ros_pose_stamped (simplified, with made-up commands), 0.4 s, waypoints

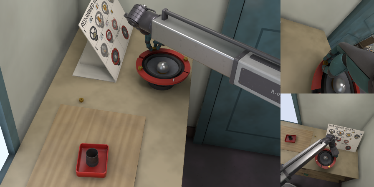R 744 -398 114, 0 0 -100, -52 -86 1, 15, tips 15 32 121, 24 62 123, 5 62 122, -8 28 66, -17 31 57. Base. Camera 383 818 1059, 23 -68 -70, -92 -37 7
pose: {position: {x: 0.7442, y: -0.3983, z: 0.1142}, orientation: {x: 0.963, y: -0.269, z: -0.002, w: 0.002}}
gripper: {position: 0.0146}
thumb: {thumb_x: 0.0147, thumb_y: 0.0324, thumb_z: 0.1211}
index: {index_x: 0.0236, index_y: 0.0619, index_z: 0.1227}
middle: {middle_x: 0.0055, middle_y: 0.0621, middle_z: 0.1220}
ring: {ring_x: -0.0077, ring_y: 0.0285, ring_z: 0.0658}
little: {little_x: -0.0169, little_y: 0.0311, little_z: 0.0569}
base: {forward: 0.0000, left: 0.0000, turn_left: 0.000}

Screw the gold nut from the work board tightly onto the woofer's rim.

pose: {position: {x: 0.7440, y: -0.3984, z: 0.1149}, orientation: {x: 0.977, y: -0.214, z: -0.002, w: 0.002}}
gripper: {position: 0.0239}
thumb: {thumb_x: 0.0147, thumb_y: 0.0284, thumb_z: 0.1221}
index: {index_x: 0.0234, index_y: 0.0680, index_z: 0.1226}
middle: {middle_x: 0.0064, middle_y: 0.0673, middle_z: 0.1228}
ring: {ring_x: -0.0087, ring_y: 0.0305, ring_z: 0.0750}
little: {little_x: -0.0170, little_y: 0.0307, little_z: 0.0671}
base: {forward: 0.0001, left: 0.0000, turn_left: 0.000}
